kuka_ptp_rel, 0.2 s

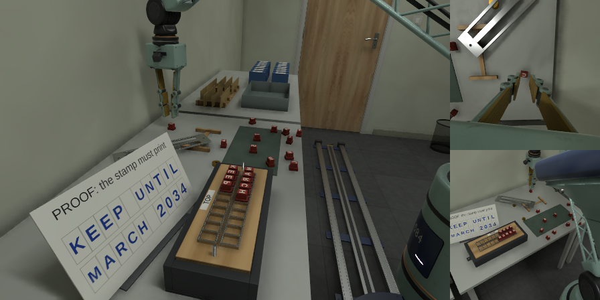R joints 21 53 69 1 59 -101, 929 -342 75, -1 2 -100, 98 -18 -1, 27. Torso joints 37. Base. Camera 512 624 413, 18 -88 -43, -98 -21 3

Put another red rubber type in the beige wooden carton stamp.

PTP_REL {A1 0.01, A2 0.40, A3 0.17, A4 0.02, A5 -0.54, A6 -0.03}
